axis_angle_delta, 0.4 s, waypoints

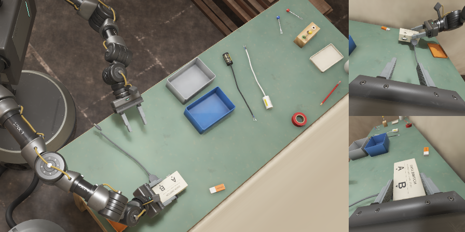R 736 -509 67, 65 59 -48, 67 -74 0, 70. L 601 -283 110, 52 -73 -44, -81 -58 0, 54. Camera 553 -920 1680, 11 40 -91, 98 8 15

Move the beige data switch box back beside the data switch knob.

right position: 0.5 -1.2 -2.0; rotation: -0.56 0.03 -0.83 0.3; gripper: 6.0
left position: 0.0 -0.1 0.0; rotation: 0.95 -0.29 -0.06 0.5
